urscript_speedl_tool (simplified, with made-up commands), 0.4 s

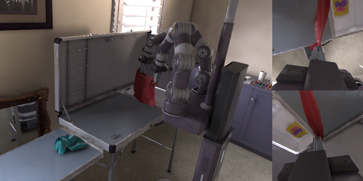R 98 517 1667, -20 97 13, -86 -11 -49, 2. L 191 518 1501, -5 97 23, 87 -8 49, 2. Base. Camera 1580, 4 37 93, 99 -11 0

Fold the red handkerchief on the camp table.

right: speedl(in_tool([0.000, 0.000, 0.000, 0.00, 0.00, 0.00]), a=5)
right: rq_move(250)
left: speedl(in_tool([0.000, 0.000, 0.000, 0.00, 0.00, 0.00]), a=5)
left: rq_move(243)
set_base([0.000, 0.000, 0.000])
